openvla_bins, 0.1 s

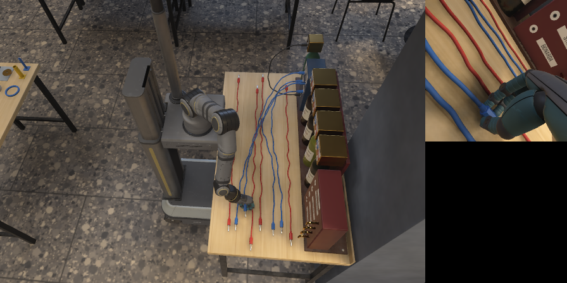R 153 304 1522, 5 64 77, 100 3 -8, 9, tips 13 27 104, 21 48 106, 4 50 105. Base. Camera 1476, -5 -52 -85

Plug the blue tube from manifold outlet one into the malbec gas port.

127 122 120 128 125 125 0 128 128 128 128 128 128 128 128 128 128 128 128
